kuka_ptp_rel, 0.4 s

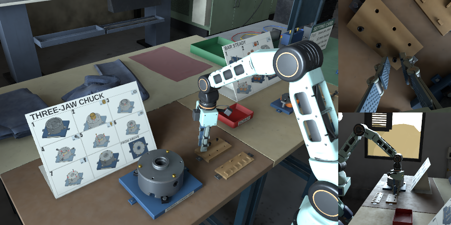R joints 16 29 -1 99 1 52 -65, 512 -139 44, 0 1 -100, -74 67 1, 24. Torso joints 323. Camera 69 690 805, 50 -67 -55, -79 -61 3

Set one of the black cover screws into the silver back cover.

PTP_REL {A1 0.01, A2 0.05, A3 0.00, A4 -0.05, A5 0.01, A6 0.02, A7 -0.01}
GRIP(1.1)
